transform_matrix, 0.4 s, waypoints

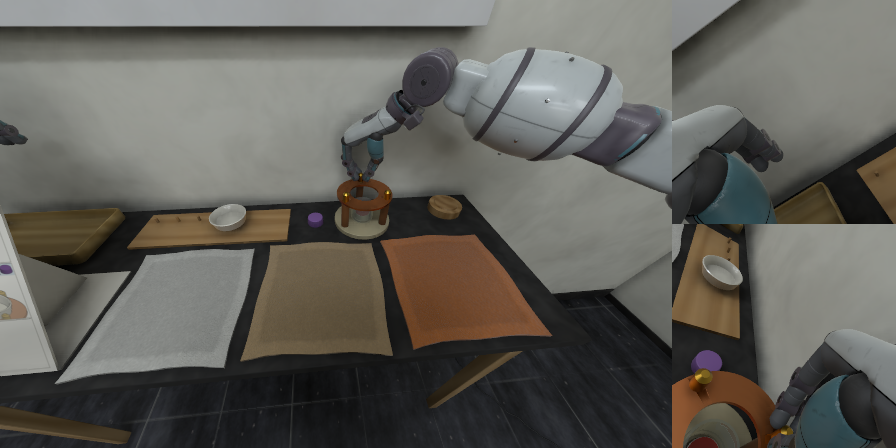R 780 -119 118, 9 -6 -99, 50 86 0, 6, tips 22 44 153, 30 70 154, 6 71 154. L 659 557 259, 0 0 -100, -100 0 0, 119, tips 21 13 152, 30 -130 154, 6 -130 154. Base. Head -5 42. Camera 262 -7 414, 74 -6 -67, -9 -100 0
right matrix: -0.860 0.502 0.093 0.780 0.499 0.865 -0.055 -0.119 -0.108 -0.001 -0.994 0.118; gripper: 0.006; thumb: 0.022 0.044 0.153; index: 0.030 0.070 0.154; middle: 0.006 0.071 0.154
left matrix: 0.000 -1.000 0.000 0.659 -1.000 0.000 0.000 0.557 0.000 0.000 -1.000 0.259; gripper: 0.119; thumb: 0.021 0.013 0.152; index: 0.030 -0.130 0.154; middle: 0.006 -0.130 0.154
base: 0.000 0.000 0.000
head: -0.087 0.733

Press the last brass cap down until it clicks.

right matrix: -0.860 0.502 0.093 0.780 0.499 0.865 -0.055 -0.119 -0.108 -0.001 -0.994 0.120; gripper: 0.000; thumb: 0.022 0.049 0.152; index: 0.030 0.067 0.154; middle: 0.006 0.069 0.154
